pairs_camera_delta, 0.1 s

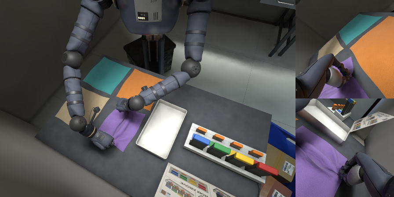R -204 237 865, 7 48 87, 88 39 -29, 0, tips 15 38 123, 23 46 124, 6 44 124, -10 43 56, -22 42 51. L -123 61 944, 5 48 87, 87 41 -28, 0, tips 13 -33 124, 22 -43 123, 7 -45 124, -10 -43 56, -22 -42 50. Base. Camera 891, -6 -48 -88

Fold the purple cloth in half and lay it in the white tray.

R: position x=+0 y=-3 z=-6 rotation rx=+0.1 ry=+0.0 rz=+0.0 thumb thumb_x=+1 thumb_y=+9 thumb_z=-3 index index_x=-2 index_y=-5 index_z=-2 middle middle_x=-1 middle_y=-4 middle_z=-3 ring ring_x=+0 ring_y=+0 ring_z=+0 little little_x=+1 little_y=-1 little_z=+0 | L: position x=+0 y=+0 z=+0 grip=+1 thumb thumb_x=+5 thumb_y=-22 thumb_z=-8 index index_x=-3 index_y=+6 index_z=-3 middle middle_x=-2 middle_y=+8 middle_z=-5 ring ring_x=+0 ring_y=+0 ring_z=+0 little little_x=+0 little_y=+0 little_z=+0 | base forward=+0 left=+0 turn_left=+0.0
